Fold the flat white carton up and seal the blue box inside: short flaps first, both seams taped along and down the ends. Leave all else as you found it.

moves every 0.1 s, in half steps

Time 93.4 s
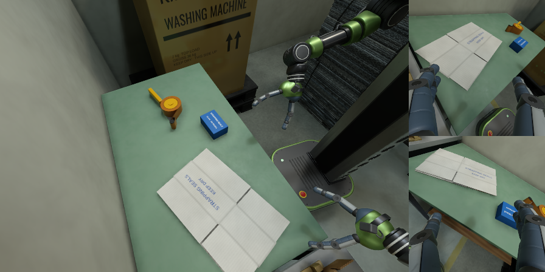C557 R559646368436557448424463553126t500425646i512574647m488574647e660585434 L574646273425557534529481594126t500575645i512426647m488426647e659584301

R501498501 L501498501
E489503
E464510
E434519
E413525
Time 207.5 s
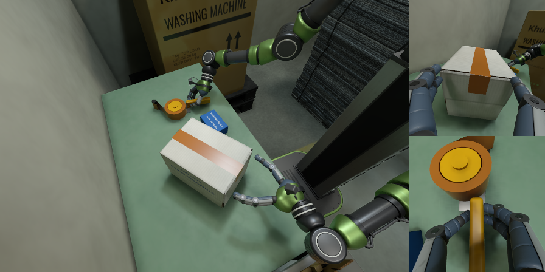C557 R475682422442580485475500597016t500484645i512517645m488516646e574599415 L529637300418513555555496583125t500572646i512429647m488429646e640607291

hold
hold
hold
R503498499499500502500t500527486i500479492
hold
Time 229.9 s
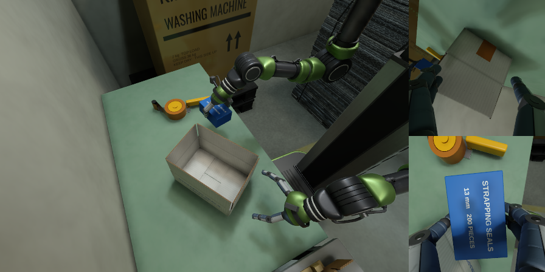C557 R505650379477596519582508557074t500456645i512546647m488546647e614615400 L541656291439561550467538413126t500572646i512429647m488429647e665614300

R507382436489478511500 L523482479570426462500
R504390429492476510500 L515480484570424462500
R499404418495478509500 L506478489570424462500
R492422407498478506500 L502476494571424461500
R485440398500480504500 L499476497569426460500
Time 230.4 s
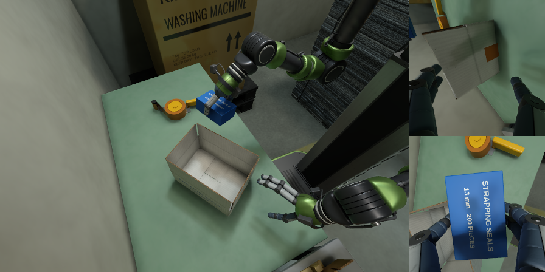C557 R505626362468594508569518570074t500456645i512546647m488547647e607615398 L544651287427555541531580449126t500572646i512429647m488429647e661615299

R481458392504482501500 L494472500569426460500
R476476388507484498500 L490472503568426462500
R475494386510484495500 L488470504568424462500
R474514388514486492500 L488472504570424462500
R477534391514488490500 L487470501571424461500
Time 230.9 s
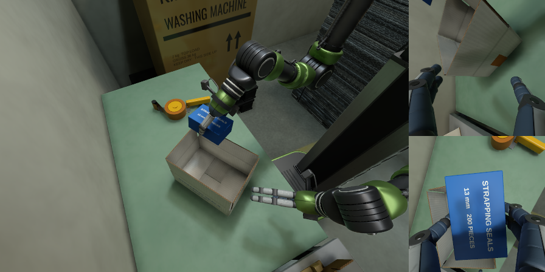C557 R500623339468594510560512579074t500456645i512546647m488546647e592613388 L541646288424558528564575518126t500572646i512429647m488429647e653615297

R480552400514492490500 L487470501571426461500
R483570410512494490500 L487466501569426460500
R486586430510496491500 L487464499569426460500
R491600456 L487462499569426460500
R494610481 L485460499569426460500
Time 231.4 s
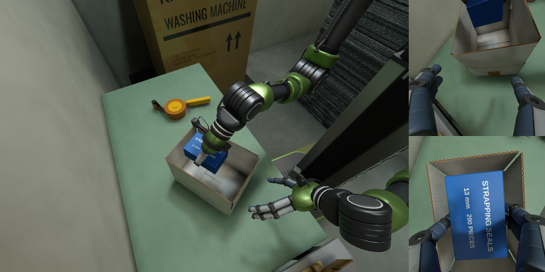C557 R495638321475595517557500582074t500456645i512546647m488546647e584610378 L538639287430568519552531580126t500572646i512429647m488429647e646615294

R500616496 L485458499569426460500
R502614501 L486458497569426458500
R503610503 L486456497571426459500
R504600501 L487456495571426459500
R504592501 L487456495571426459500
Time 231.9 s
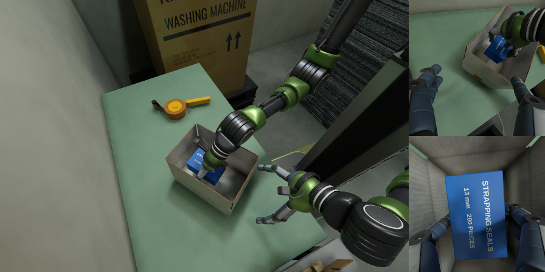C557 R495663320475595517557500582074t500456645i512546647m488546647e586610380 L535630286442578521502476597126t500572646i512429647m488429647e642615292

R504578501 L487456495571426459500
R504564501 L488458493571428459500
R502548501 L488462493571428461500
R502534501 L489466494571428461500
R502522501 L491472496558440466500
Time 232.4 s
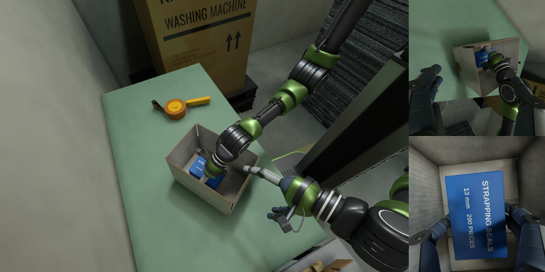C557 R495676320475595517557500582074t500456645i512546647m488546647e586610379 L532623285451581533450443565126t500572646i512429647m488429647e642615292

R501512503 L496482499536464479500
R502504501 L499490502516484491500
hold
R502496501
hold
hold
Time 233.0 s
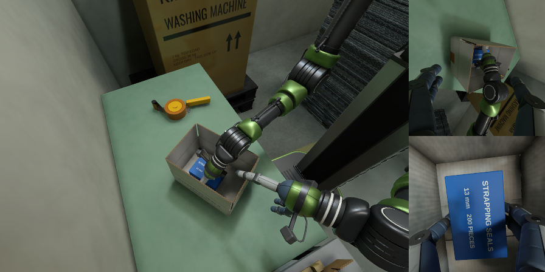C557 R495679320475595517557501582074t500456645i512546647m488546647e586610379 L531620284453579539431439540126t500572646i512429647m488429647e642615292

hold
hold
hold
R501496503
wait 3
R502500501t500516498i500487499m500487499
R502502501t500505500i500496500m500496500
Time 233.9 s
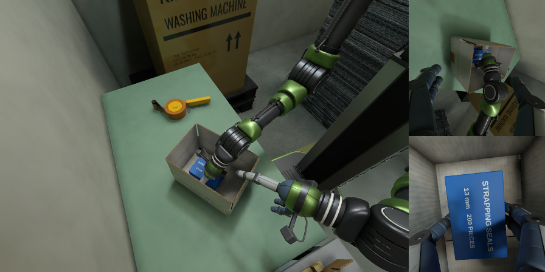C557 R495679320475595517557501582074t500456645i512547647m488547647e585610379 L531620284453579539431439540126t500572646i512429647m488429647e642615292

R502502501t500499500i500501500m500501500
Rt500498500i500502500m500502500
Rt500497500i500503500m500503500 L502500501
Rt500496500i500503500m500504500
Rt500488500i500510500m500510500
R502498501t500490500i500507500m500507500
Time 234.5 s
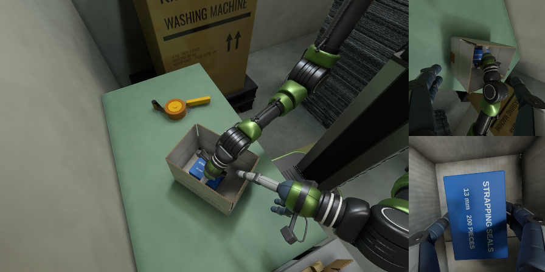C557 R495680320475595517557501582087t500449645i512553647m488553647e585610379 L531620284453579539431439540126t500572646i512429647m488429647e642615292

R502488501i500504500m500503500
R504472501t500498500
R503450503
R501430503
R501404503
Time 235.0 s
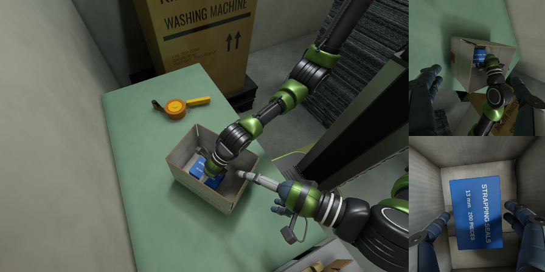C557 R495675320474595517557501582098t500442645i512557647m488556647e586610380 L531620284453579539431439540126t500572646i512429647m488429647e642615292

R502384501
R502370501
R502362501
R501364503
R501370503
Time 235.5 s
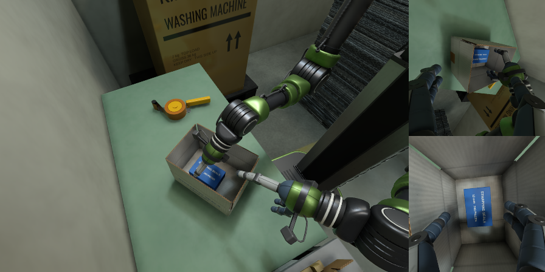C557 R495650320474595517557501582098t500442645i512557647m488556647e586610379 L531620284453579539431439540126t500572646i512429647m488429647e642615292

R501384503
R501402503
R501434503
hold
hold
